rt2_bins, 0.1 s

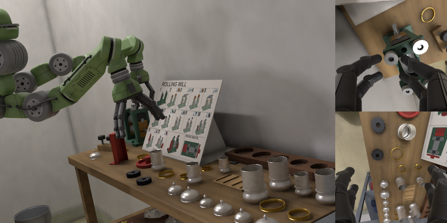R 380 -500 183, 14 -15 -98, 99 1 14, 126, tips 18 -74 147, 18 74 147, -18 74 147, -18 -74 147. L 645 -14 178, 4 10 -99, -91 42 0, 33, tips 19 24 146, 18 -25 146, -18 -24 146, -18 24 147. Base. Camera -193 -1706 430, 48 86 -16, 84 -51 -17

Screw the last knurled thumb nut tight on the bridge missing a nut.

0 128 128 128 128 128 128 0 128 128 128 128 128 128 128 128 128 128 128 128 125 128 128 128 128 173 189 128 128 128 128 128 128 128 128 128 128 128 128 128 128 128
